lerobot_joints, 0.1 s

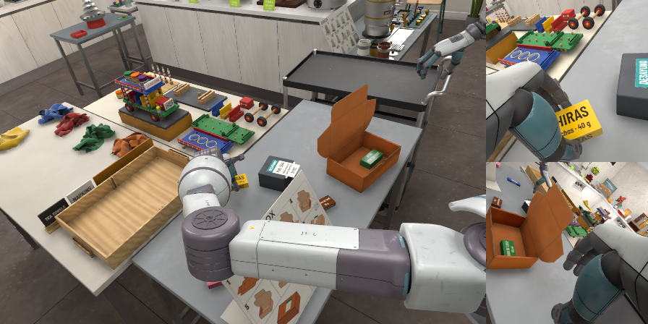R joints 104 40 -53 60 107 -81 -66, 906 -279 307, 17 16 -97, 16 97 19, 62, tips 21 17 153, 30 99 154, 6 99 154. L joints 113 70 -104 78 104 -35 5, 802 561 75, -1 -24 -97, -100 -1 1, 52, tips 21 -20 153, 30 -92 155, 6 -93 155. Torso joints 439. Base. Camera -158 608 959, 77 -7 -64, -19 -98 -11
{"right_j1.pos": 104.2, "right_j2.pos": 39.7, "right_j3.pos": -53.0, "right_j4.pos": 60.2, "right_j5.pos": 106.6, "right_j6.pos": -81.4, "right_j7.pos": -65.5, "right_grip.pos": 52, "right_thumb_x.pos": 21.0, "right_thumb_y.pos": 16.7, "right_thumb_z.pos": 152.9, "right_index_x.pos": 29.9, "right_index_y.pos": 99.0, "right_index_z.pos": 154.4, "right_middle_x.pos": 5.8, "right_middle_y.pos": 99.4, "right_middle_z.pos": 154.5, "left_j1.pos": 112.9, "left_j2.pos": 70.3, "left_j3.pos": -103.6, "left_j4.pos": 77.6, "left_j5.pos": 103.6, "left_j6.pos": -34.8, "left_j7.pos": 5.5, "left_grip.pos": 44, "left_thumb_x.pos": 21.3, "left_thumb_y.pos": -19.9, "left_thumb_z.pos": 153.3, "left_index_x.pos": 30.1, "left_index_y.pos": -92.3, "left_index_z.pos": 154.6, "left_middle_x.pos": 6.0, "left_middle_y.pos": -93.1, "left_middle_z.pos": 154.7, "t1.pos": 438.8, "forward.pos": 0.0, "left.pos": 0.0, "turn_left.pos": 0.0}

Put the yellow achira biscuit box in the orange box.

{"right_j1.pos": 104.3, "right_j2.pos": 39.6, "right_j3.pos": -53.1, "right_j4.pos": 60.0, "right_j5.pos": 106.5, "right_j6.pos": -81.4, "right_j7.pos": -65.6, "right_grip.pos": 52, "right_thumb_x.pos": 21.2, "right_thumb_y.pos": 16.5, "right_thumb_z.pos": 152.9, "right_index_x.pos": 29.9, "right_index_y.pos": 99.2, "right_index_z.pos": 154.5, "right_middle_x.pos": 5.9, "right_middle_y.pos": 99.6, "right_middle_z.pos": 154.5, "left_j1.pos": 113.6, "left_j2.pos": 70.5, "left_j3.pos": -102.9, "left_j4.pos": 77.8, "left_j5.pos": 103.2, "left_j6.pos": -36.4, "left_j7.pos": 5.9, "left_grip.pos": 32, "left_thumb_x.pos": 21.5, "left_thumb_y.pos": -28.8, "left_thumb_z.pos": 152.5, "left_index_x.pos": 30.0, "left_index_y.pos": -85.6, "left_index_z.pos": 153.5, "left_middle_x.pos": 6.0, "left_middle_y.pos": -89.8, "left_middle_z.pos": 154.1, "t1.pos": 438.7, "forward.pos": 0.0, "left.pos": -0.1, "turn_left.pos": 0.0}
